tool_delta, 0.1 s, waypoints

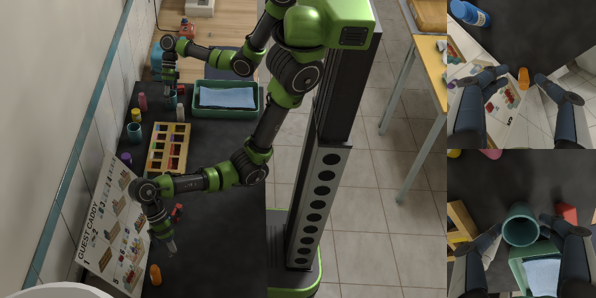R -208 1343 1531, 0 100 0, 14 0 99, 57, tips 0 -38 145, 12 36 147, -12 36 147. L -160 1269 728, 0 100 0, 67 0 -74, 43, tips 0 30 146, 12 -29 147, -12 -30 147. Base. Camera 1416, 2 74 67, 100 -2 0

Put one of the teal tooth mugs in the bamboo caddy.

R501501500500500501492t500499500i500491500m500491500 L500501501500499500499t500499500i500502500m500501500 B500500500
